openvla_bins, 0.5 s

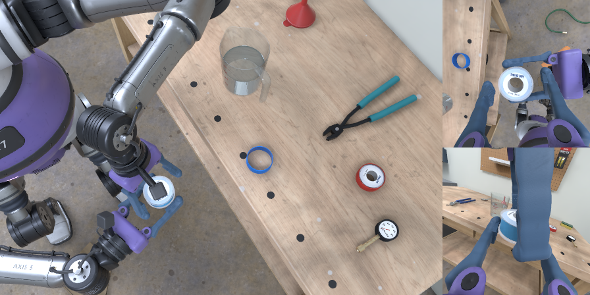R -117 90 855, 64 -71 29, 77 59 -24, 57. L -122 84 823, 26 52 81, -57 76 -31, 86. Camera 984, 0 -38 -93

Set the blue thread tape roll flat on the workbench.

128 128 128 128 128 128 117 128 128 128 128 128 127 118
